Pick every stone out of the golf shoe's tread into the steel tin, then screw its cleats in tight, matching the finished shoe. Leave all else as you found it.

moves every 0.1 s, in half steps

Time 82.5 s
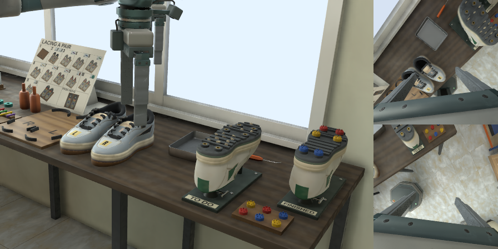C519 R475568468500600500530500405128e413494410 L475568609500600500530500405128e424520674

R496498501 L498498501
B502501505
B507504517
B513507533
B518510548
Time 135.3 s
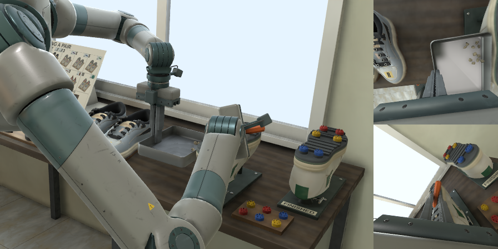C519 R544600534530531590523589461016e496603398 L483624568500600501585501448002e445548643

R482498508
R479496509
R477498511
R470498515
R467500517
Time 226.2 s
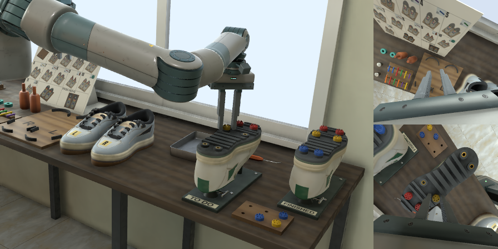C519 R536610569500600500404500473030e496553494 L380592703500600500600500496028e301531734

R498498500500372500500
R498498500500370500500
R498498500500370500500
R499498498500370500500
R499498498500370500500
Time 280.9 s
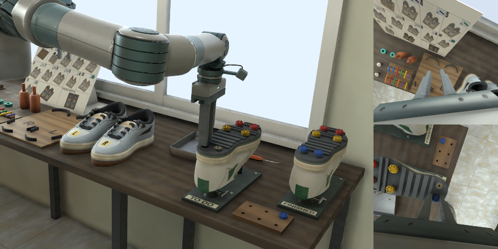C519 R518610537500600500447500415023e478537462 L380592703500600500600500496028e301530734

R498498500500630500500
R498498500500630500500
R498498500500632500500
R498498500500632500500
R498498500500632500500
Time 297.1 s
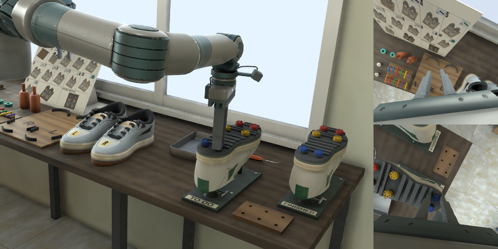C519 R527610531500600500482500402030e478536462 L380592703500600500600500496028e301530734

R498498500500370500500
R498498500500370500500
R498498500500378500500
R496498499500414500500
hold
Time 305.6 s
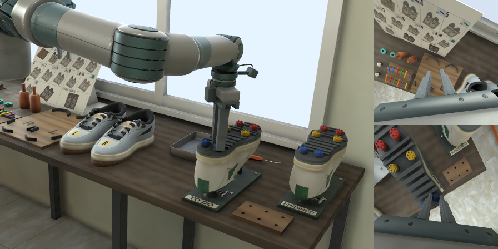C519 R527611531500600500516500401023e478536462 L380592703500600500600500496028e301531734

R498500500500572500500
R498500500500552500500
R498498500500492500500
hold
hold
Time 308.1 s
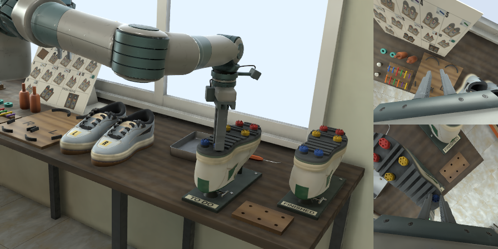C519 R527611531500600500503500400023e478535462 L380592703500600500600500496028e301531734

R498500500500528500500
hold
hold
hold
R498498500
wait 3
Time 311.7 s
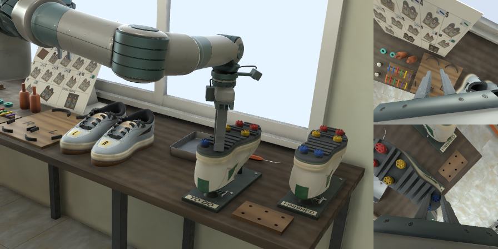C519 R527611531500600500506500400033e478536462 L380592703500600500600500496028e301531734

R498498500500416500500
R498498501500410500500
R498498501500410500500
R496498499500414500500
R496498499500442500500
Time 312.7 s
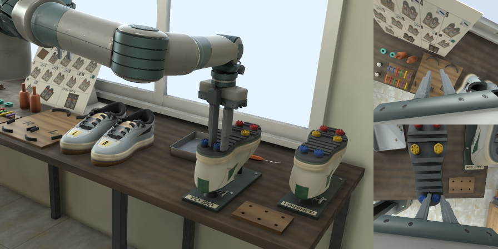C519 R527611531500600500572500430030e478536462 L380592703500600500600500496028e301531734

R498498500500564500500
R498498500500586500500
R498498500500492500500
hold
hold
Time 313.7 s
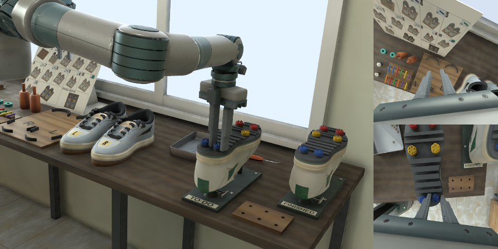C519 R527611531500600500571500429030e478536462 L380592703500600500600500496028e301531734

R498498501500486500500
hold
hold
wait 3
R496498499500516500470
R496498499500528500500
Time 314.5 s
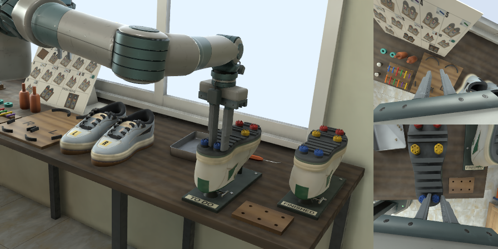C519 R527611531500600500572499430024e478536462 L380592703500600500600500496028e301531734

R496498499500526500500
hold
hold
hold
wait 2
R496494499500504500510
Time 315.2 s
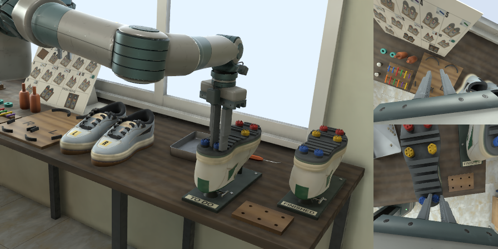C519 R527611531501600500564499423024e478536462 L380592703500600500600500496028e301531734

R496492499500504500506
hold
hold
hold
hold
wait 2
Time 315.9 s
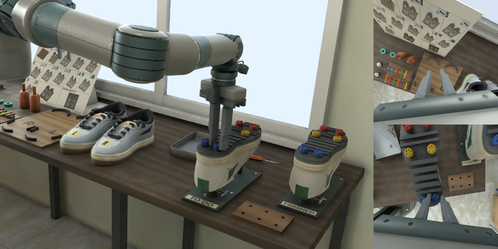C519 R527610531500600500563499422030e478536462 L380592703500600500600500496028e301531734

R498498500500508500470
R498498500500518500500
R498498500500536500500
R498498500500554500500
R498498500502582500500
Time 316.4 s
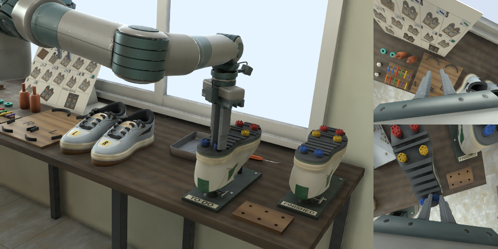C519 R527610531500600499551499414022e478536462 L380592703500600500600500496028e301531734

R498498500502604499500
R498498500500616498500
R498498501500620500500
R498498501502620500500
R498498501502622500500
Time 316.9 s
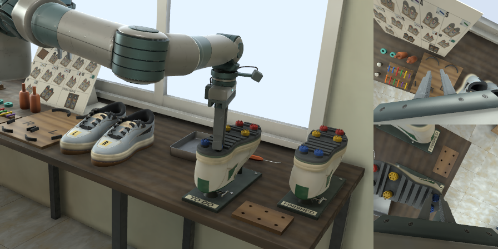C519 R527610531500600499461500408022e478536462 L380592703500600500600500496028e301531734

R498498501500622498500
R498498501500622498500
R498498501502620499500
R498498501502620499500
R498498501502622499500
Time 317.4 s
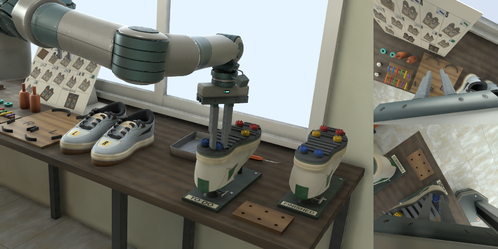C519 R527610531500600499402500479022e478536462 L380592703500600500600500496028e301531734

R498498501502622499500
R498498501500622498500
R498498500500488500500
hold
hold
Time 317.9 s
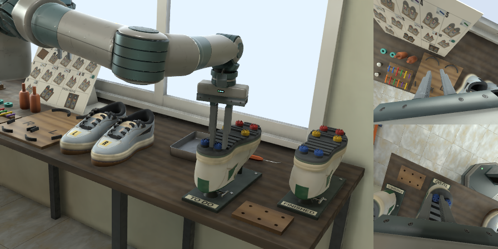C519 R527610531500600500405500530023e478536462 L380592703500600500600500496028e301531734

hold
hold
R497498497500528500500
R497498495500556500500
R497498495500578500500
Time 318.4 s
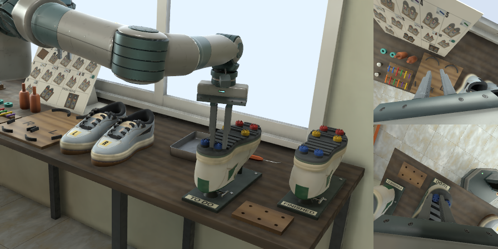C519 R527610531500600500403500526022e478536462 L380592703500600499600500496028e301531734

R497498495500584500500
R497498497500584500500
R497498497500580502500
R498498500500556500500
R498498500500530500500
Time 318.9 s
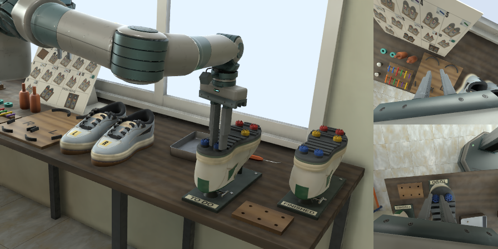C519 R527610531500600500434500575023e478536462 L380592703500600500600500496028e301530734

hold
hold
hold
R498500500500502500510
R498500500500502500508
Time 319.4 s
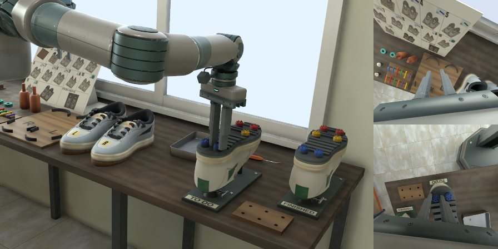C519 R527610531500600500437500578033e478536462 L380592703500600500600500496028e301531734

hold
hold
R498490500
R498476500
R506458485500498500500
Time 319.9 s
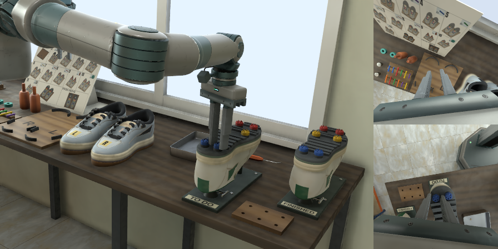C519 R527609531500600500437500578031e478536462 L380592703500600500600500496028e301531734

R518446459500494500500
R534446428500492500500
R544454404500488500500
R551464391500486500500
R555468384500486500500
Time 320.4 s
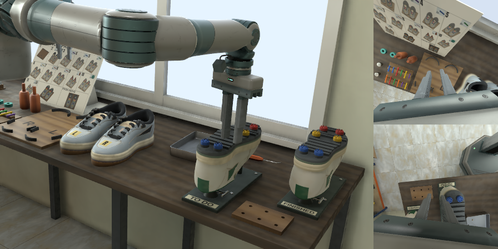C519 R535599515499600500432500573031e473527457 L380592703500600500600500496028e301531734

R556470386499486498500
R553470391499486498500
R542474409499488498500
R529480433498492500500
R516488459498494500500
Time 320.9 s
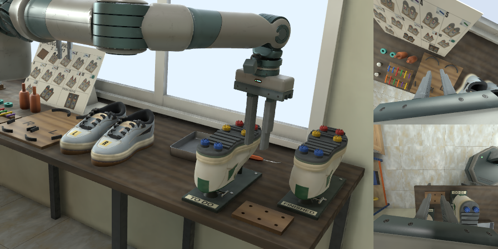C519 R546593493500600500425500566031e470522455 L380592703500600500600500496028e301531734

hold
hold
hold
hold
hold
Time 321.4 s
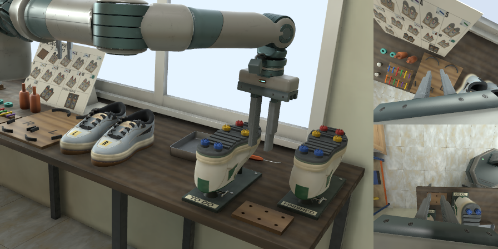C519 R547593490500600499424500565031e470522455 L380592703500600500600500496028e301531734

hold
hold
hold
hold
hold
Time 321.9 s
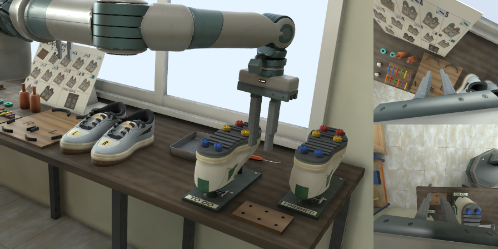C519 R547593490500600499424500565031e470522455 L380592703500600500600500496028e301531734

hold
hold
hold
hold
hold
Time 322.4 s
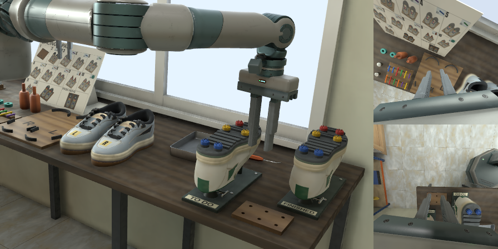C519 R547593490500600499424500565031e470522455 L380592703500600500600500496028e301531734

done
